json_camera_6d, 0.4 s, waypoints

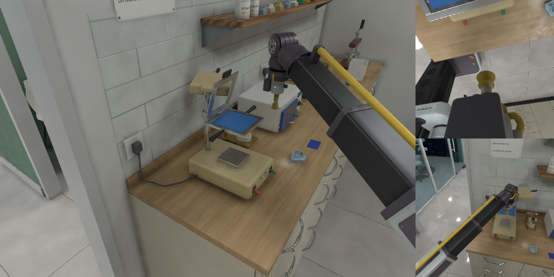R 214 -97 857, 1 85 52, 59 -43 68, 40. Camera 712, -1 -85 -53
{"arm": {"position": [0.214, -0.097, 0.857], "rotation": [-0.809, -0.300, 0.506, 0.588, -0.430, 0.685], "gripper": 0.040}}

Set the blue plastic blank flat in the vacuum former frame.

{"arm": {"position": [0.218, -0.098, 0.854], "rotation": [-0.810, -0.296, 0.506, 0.586, -0.431, 0.686], "gripper": 0.040}}
